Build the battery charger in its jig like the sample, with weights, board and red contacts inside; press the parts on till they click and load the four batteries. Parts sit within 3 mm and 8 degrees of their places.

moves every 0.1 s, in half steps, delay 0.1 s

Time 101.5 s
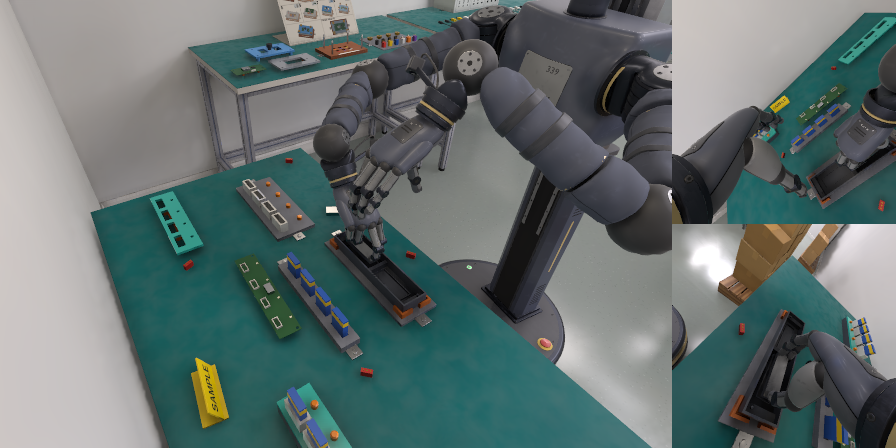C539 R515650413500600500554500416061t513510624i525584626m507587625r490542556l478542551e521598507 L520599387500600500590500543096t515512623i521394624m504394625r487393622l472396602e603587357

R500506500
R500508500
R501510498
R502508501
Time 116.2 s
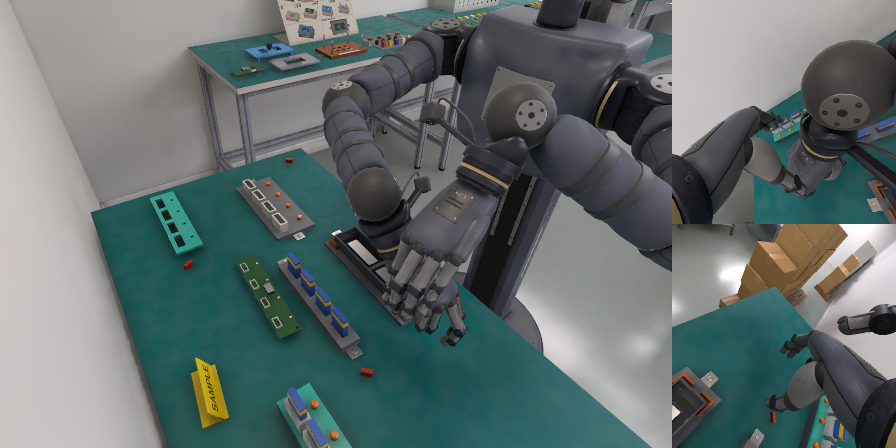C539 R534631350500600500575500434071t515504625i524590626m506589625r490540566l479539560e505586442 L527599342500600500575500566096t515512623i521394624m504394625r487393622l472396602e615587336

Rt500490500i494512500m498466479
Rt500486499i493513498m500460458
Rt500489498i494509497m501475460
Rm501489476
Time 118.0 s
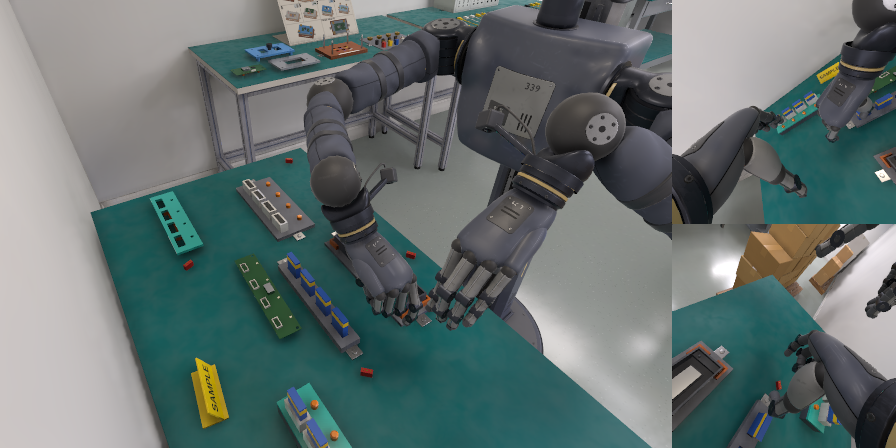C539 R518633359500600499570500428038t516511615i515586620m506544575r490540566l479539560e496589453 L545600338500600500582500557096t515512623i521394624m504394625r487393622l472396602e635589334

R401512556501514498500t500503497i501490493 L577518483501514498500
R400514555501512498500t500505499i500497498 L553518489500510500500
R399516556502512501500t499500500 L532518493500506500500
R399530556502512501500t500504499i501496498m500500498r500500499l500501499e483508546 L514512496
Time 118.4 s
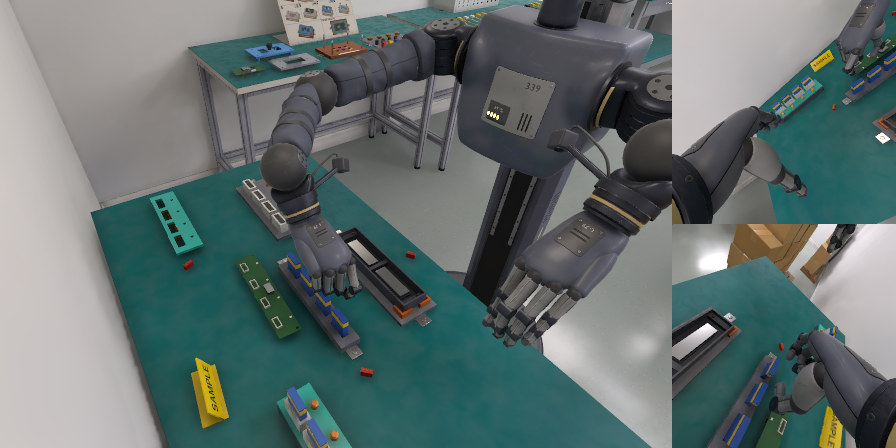C539 R496636371500600500562499422024t517519606i516573608m506544575r490540566l479539560e488590466 L561604335500600500587501549096t515512623i521394624m504394625r487393622l472396602e656589336

R403544554500512500500t500501500i500498500m500500499r500500501l500501500e487510541
R415550549500512500500t500502499i500497499r499500500
R427550541500510500500t501508498i501492498m500500498r500500498l500500498
R450550529500506500500t500502500i500498500m501500500r500500499l500499500
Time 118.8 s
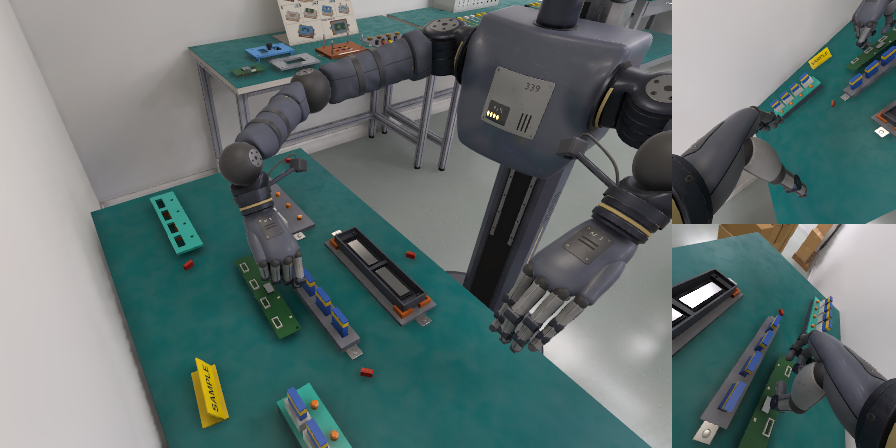C539 R475644383500600500555500416020t516522606i517571607m506544574r490540566l478540560e485593475 L563606334500600500588500547096t515512623i521394624m504394625r487393622l472396602e659589337

R470548517502504501500t500499501i499502502m500500501r500500501
R486538507i499505502m500500502
R496524502
hold
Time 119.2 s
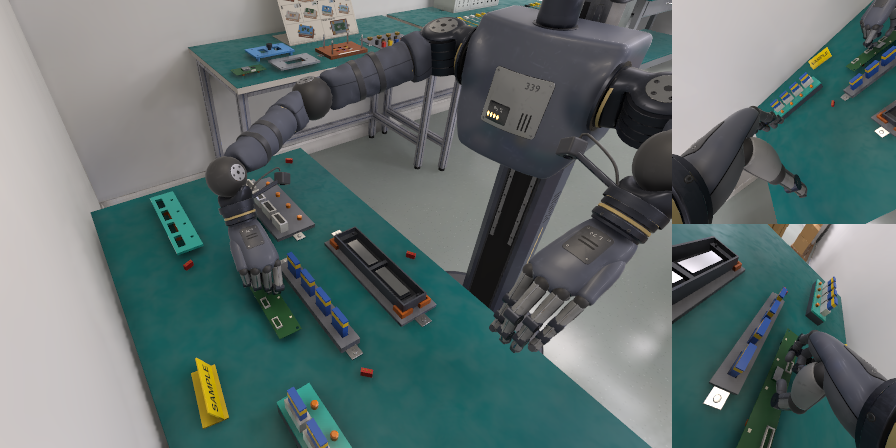C539 R467654387500600500552500414018t516524606i517570608m506544574r490540566l478539560e486598476 L563606334500600500588500548096t515512623i521394624m504394625r487393622l472396602e659589337

R502502501
hold
R500500500
hold
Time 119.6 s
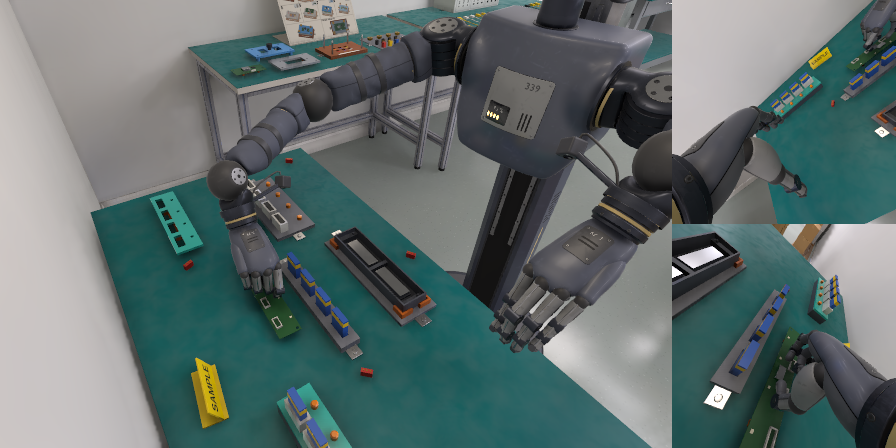C539 R467656387500600500552500414019t516523606i517571608m506544574r490540566l478539560e486598476 L563606334500600500588500548096t515512623i521394624m504394625r487393622l472396602e659589337

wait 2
R500508500
R500516500
R500518500
R500514500
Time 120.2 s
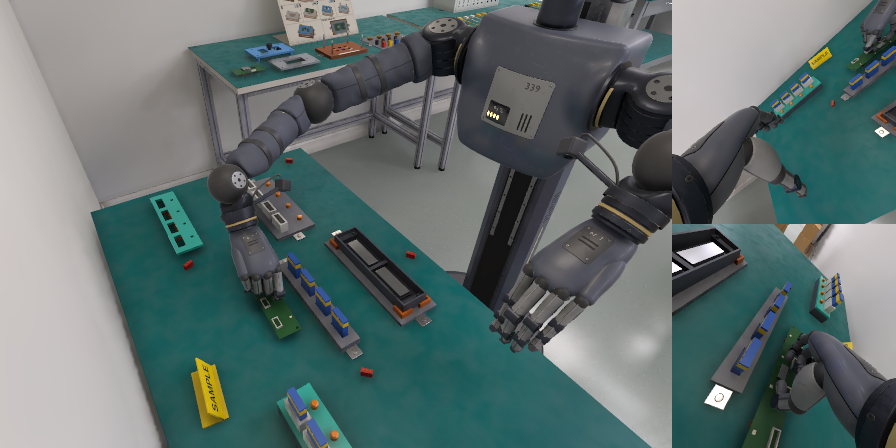C539 R467658387500600501552501414019t516523606i517571608m506544574r490540566l478539560e487599475 L563606334500600500588500548096t515512623i521394624m504394625r487393622l472396602e659589337

R500508500
hold
hold
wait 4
R500500500498496499500t500502500i500498500
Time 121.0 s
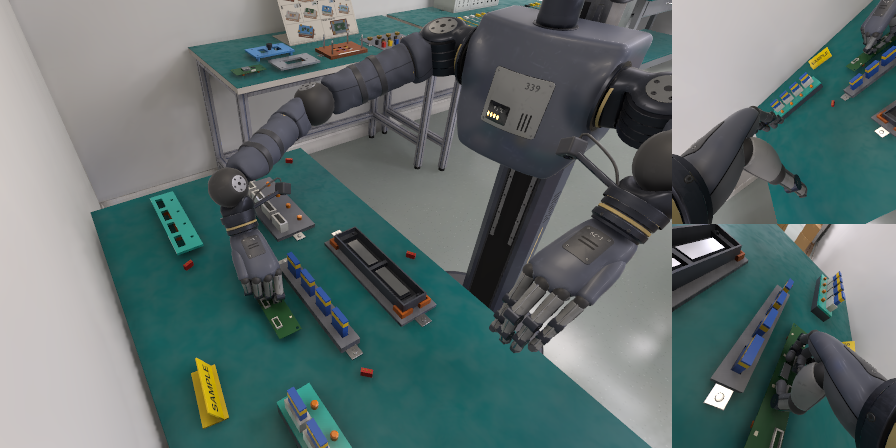C539 R467659387500600500552500414019t516523606i517571608m506544574r490540566l478539560e487600475 L563606334500600500588500548096t515512623i521394624m504394625r487393622l472396602e659589337

R500500500498492499500t501505499i501495499m500500498r500500498l501501498
R500500500500494500500t501502499i501498499m500500499r500500499l501500500
Rt501499500i500501500m500500501r500500501
Rt500498501i499502501m500500501r500500501l500500501
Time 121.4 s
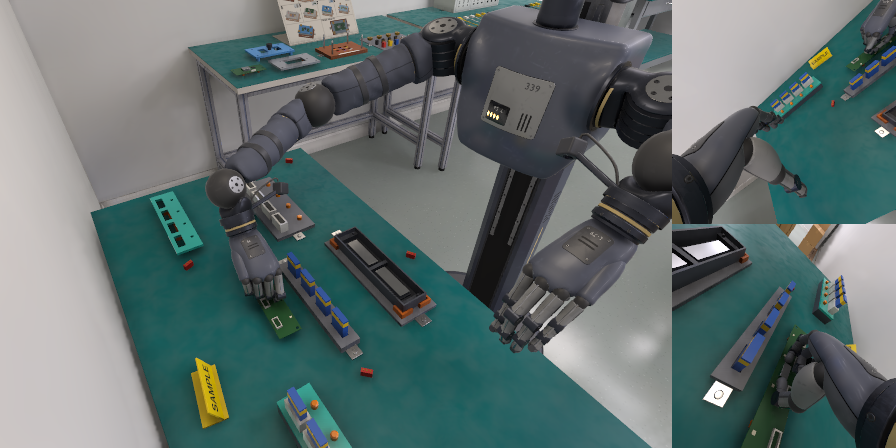C539 R467659387500600500555500416015t517526606i518568607m506544573r490540565l479539559e488600474 L563606334500600500588500548096t515512623i521394624m504394625r487393622l472396602e659589337

R500500500m500500501
Rt500503500i500496500
Rt501505500i501495500
Ri501495500
Rt500503500i500495500
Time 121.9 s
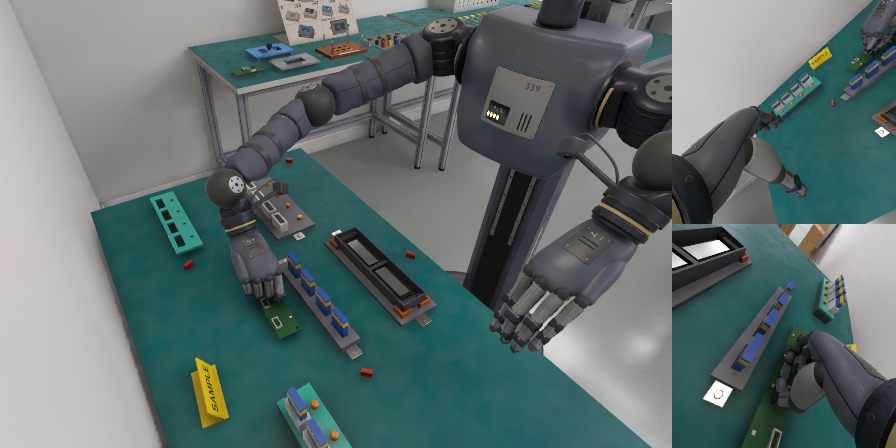C539 R467659387500600500555500416013t517527606i517567608m506544574r490540566l479539560e488600474 L563606334500600500588500548096t515512623i521394624m504394625r487393622l472396602e659589337

Rt500498500i500499500
Rt499499499i500498499m500500499r500500499
Rt500502498i501496498m500500497r500500497l500500497
Rt500504498l501500497
R500498500t501506498i501495498m500500497r500500497
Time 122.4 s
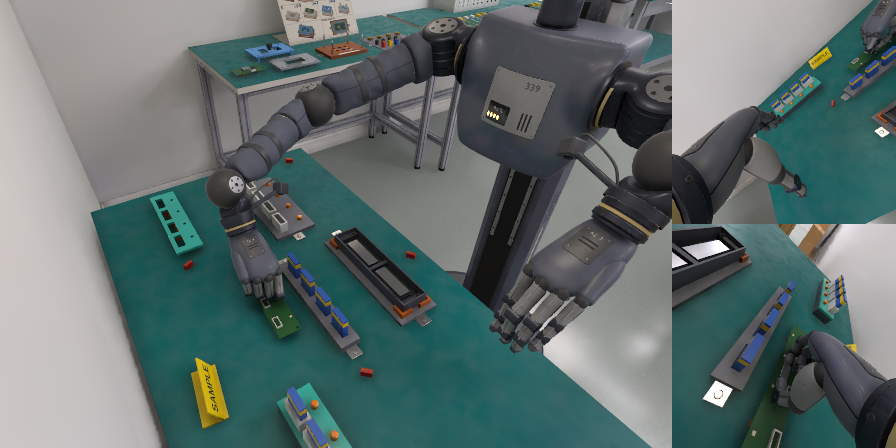C539 R467659387500600500555500416011t517527606i518564607m506543573r490540565l479539559e488600474 L563606334500600500588500548096t515512623i521394624m504394625r487393622l472396602e659589337

R500488500i501494498m500500497r500500497l501501497
R502472501m500500497
R512448505m500500497r500500497e485472521
R528428507m500500497r500501497l500500498
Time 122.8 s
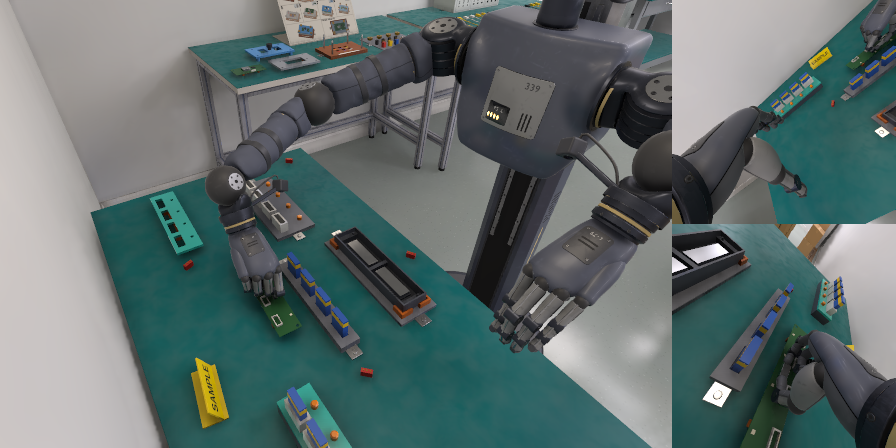C539 R467657387500600500555500416010t518529606i518564608m506544569r490540561l479540555e487599474 L563606334500600500588500548096t515512623i521394624m504394625r487393622l472396602e659589337

R554420516
R577426523m500500497r500501497l500500498
R592458527
R599494528e492496548
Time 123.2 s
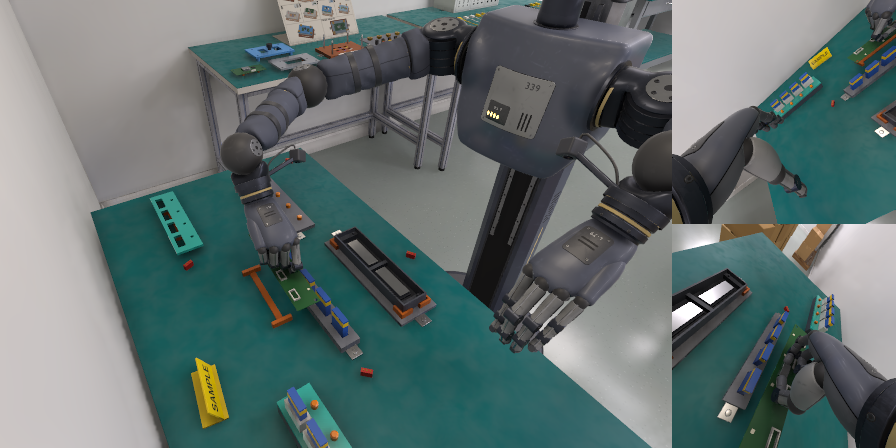C539 R478641390500600500555500416010t518529606i518564608m506544566r490541558l479540553e483592485 L563606334500600500588500548096t515512623i521394624m504394625r487393622l472396602e659588337

R601518529m500501498r500501499l500501499e495502540
R599524528
R601528529
R599528528r499501499l500501499
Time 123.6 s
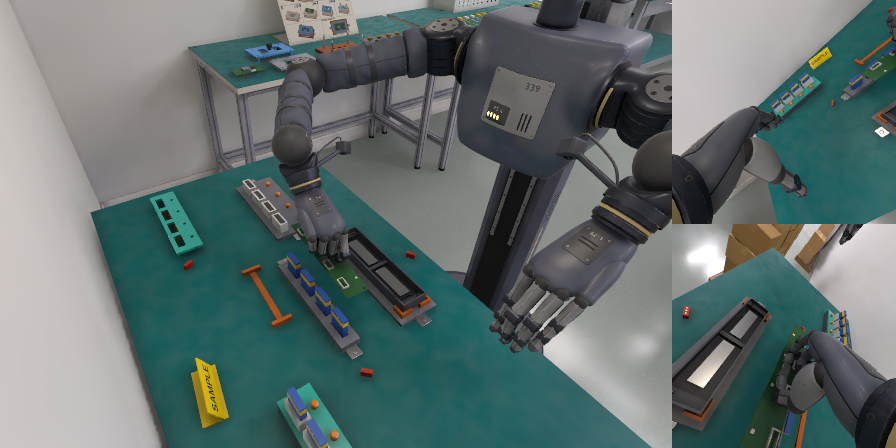C539 R500643397500600500555500416010t518529606i518564608m506544563r490542556l478541551e482593494 L563606334500600500588500548096t515512623i521394624m504394625r487393622l472396602e659589337

R588530526
R573528522
R552528515
R532526508e503510500
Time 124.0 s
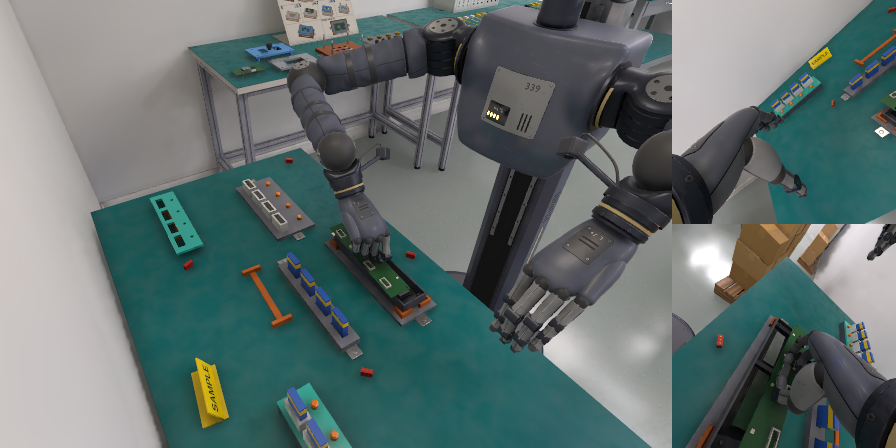C539 R519649402500600500555500416010t518529606i518564608m506545563r490542556l478542551e482596497 L563606334500600500588500548096t515512623i521394624m504394625r487393622l472396602e659589337

R515516504e501502498
hold
hold
hold
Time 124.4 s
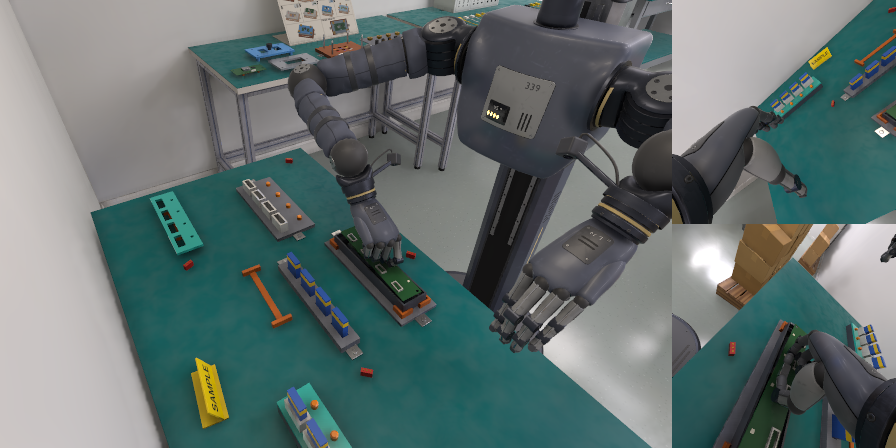C539 R524652403500600500555500416010t518529606i518564608m506545563r490542556l478542551e483597497 L563606334500600500588500548096t515512623i521394624m504394625r487393622l472396602e659588337

hold
R500500500
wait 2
R500502500502494501500
R498504499502490501500
R498504499
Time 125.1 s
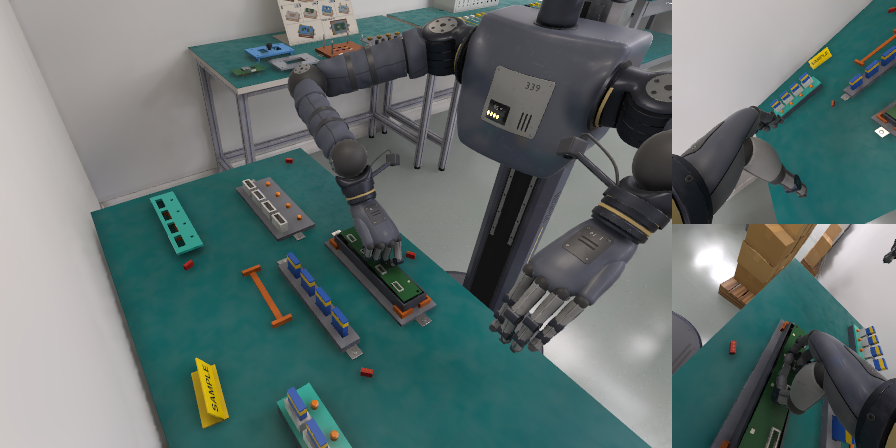C539 R523653403500600501557501418010t518529606i518564608m506545563r490542556l478542551e483597496 L563606334500600500588500548096t515512623i521394624m504394625r487393622l472396602e659588337

R499502502500498500500
hold
hold
hold
hold
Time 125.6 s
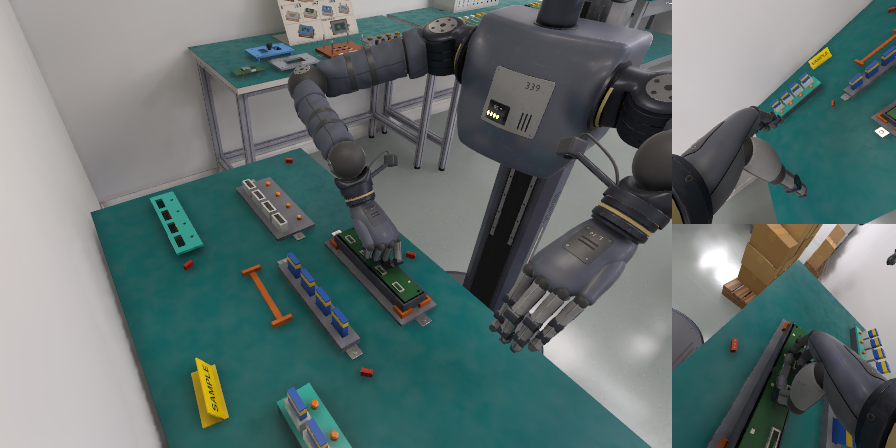C539 R523653403500600501559501419010t518529606i518564608m506545563r490542556l478542551e483598496 L563606334500600500588500548096t515512623i521394624m504394625r487393622l472396602e659588337

hold
R500504500502500501500
R500510500
R500514500
R502516501
R502510501499500502500
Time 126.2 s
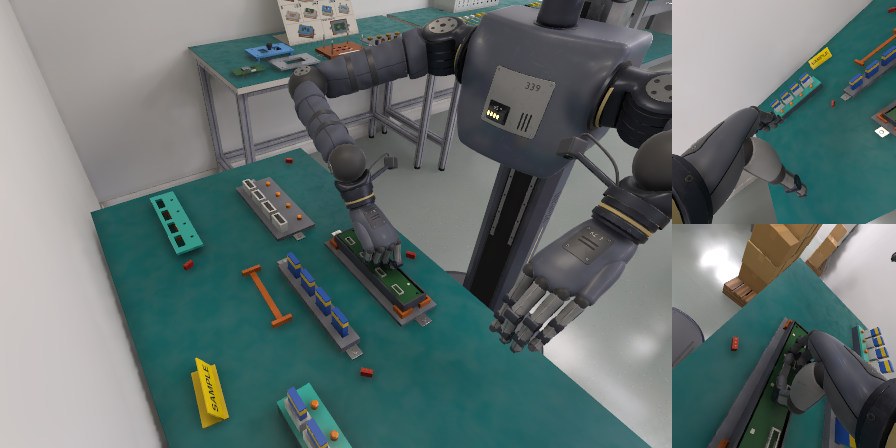C539 R523655403499600501559502419010t518529606i518564608m506545563r490542556l478542551e483598496 L563606334500600500588500548096t515512623i521394624m504394625r487393622l472396602e659588337

hold
R500500500
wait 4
R500498500t499502499i500497499
R500496500t499500500i500499500
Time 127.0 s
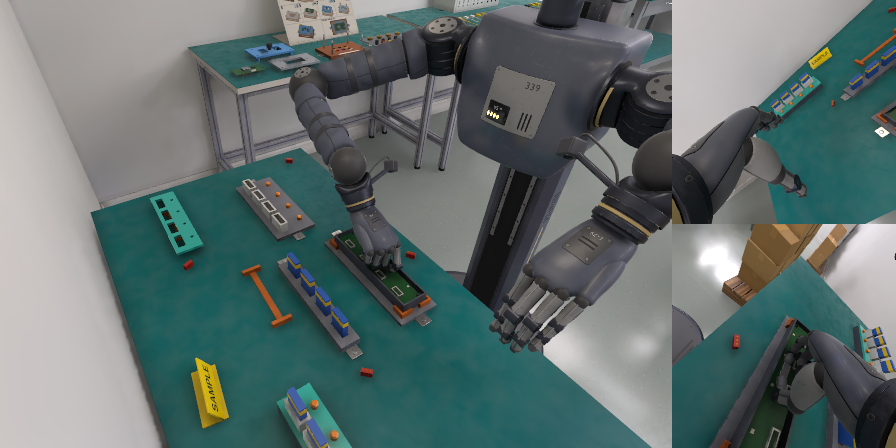C539 R523657403498600501559502419010t518529606i518564608m506545563r490542556l478542551e483599496 L563606334500600500588500548096t515512623i521394624m504394625r487393622l472396602e659588337

Rt500498500i500501500
R500494500t500497500i500503500
R500468500t500496500i500504500
R500444500t500497500i500504500m500500501r500500501
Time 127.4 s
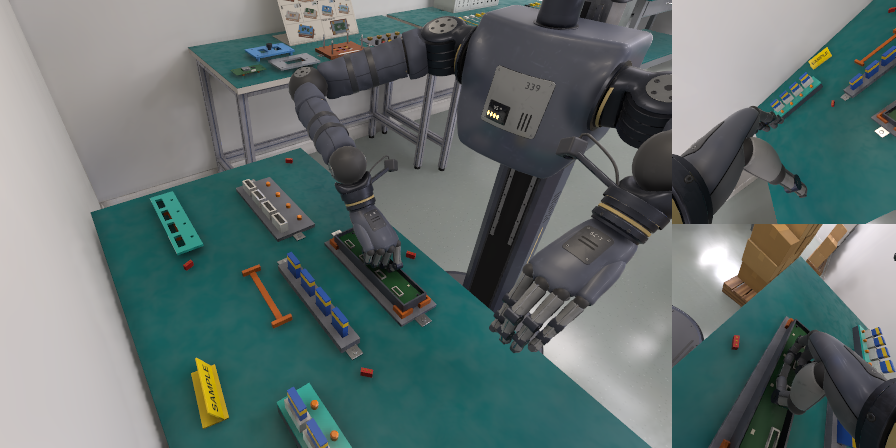C539 R523656403498600501559502419013t518527607i518566608m506545563r490542556l478542551e483599496 L563606334500600500588500548096t515512623i521394624m504394625r487393622l472396602e659588337

R500458500m500499505r500497503l500499501
R502486501t499499500m500500506r500498506l501498505
Ri499500500m500500506r500499504l501497505
Rm500500506r500500503l501499506
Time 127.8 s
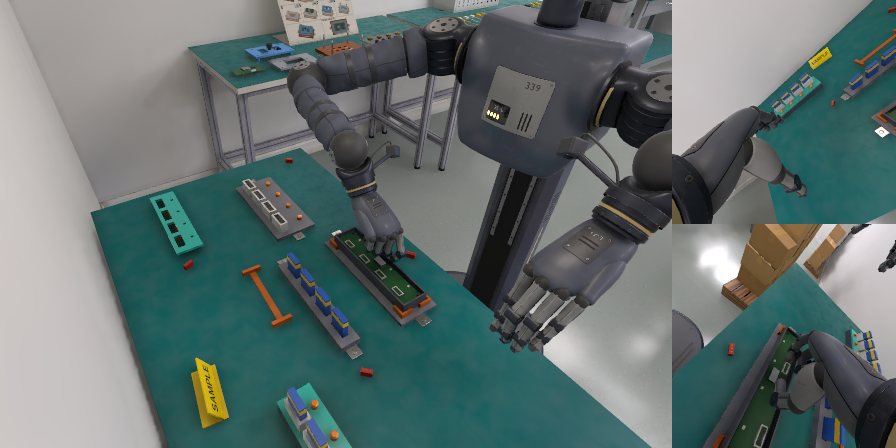C539 R523648403498600501559502419017t518524607i518569608m506544567r490540559l478541552e482596496 L563606334500600500588500548096t515512623i521394624m504394625r487393622l472396602e659588337

Rr500500502l500500501
Rt501498504i499504505r500500502
Rt501489513i498515514m500500501r500500502
Rt500476517i498528516m500500501r500500502l500500501
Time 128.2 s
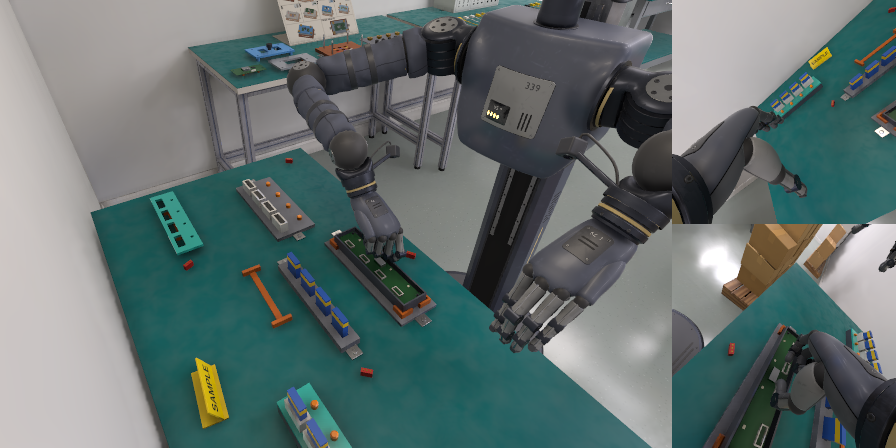C539 R523648403498600501559502419019t517523608i517570610m506544573r490540562l478540556e482596496 L563606334500600500588500548096t515512623i521394624m504394625r487393622l472396602e659588337

Rt499469511i500530508m500500501r500500502
Ri501518501r500500502l501499503
Rt498488500i501508499r500500502
Rt498495499l501500502
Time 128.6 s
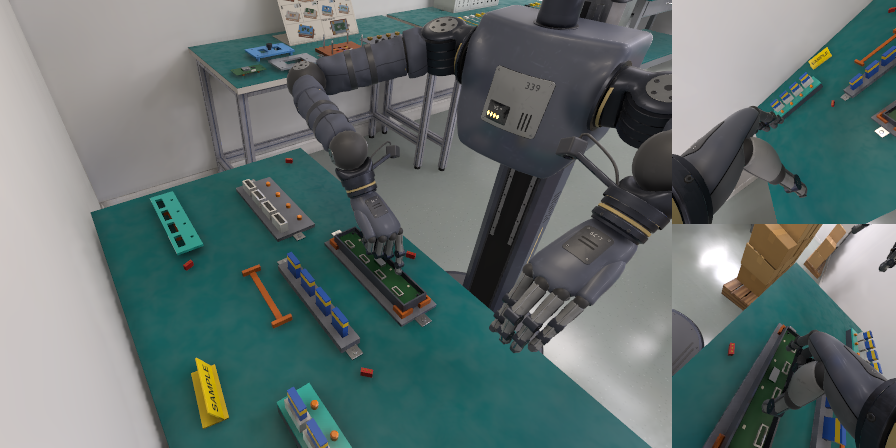C539 R523648403498600501559502419066t517493624i515604624m506544574r490540565l478539557e482596496 L563606334500600500588500548096t515512623i521394624m504394625r487393622l472396602e659588337

hold
R500498500t500508501i500497501
R502496501500498500500t500515501i499489501
R506492505500494500500t500514501i499488501
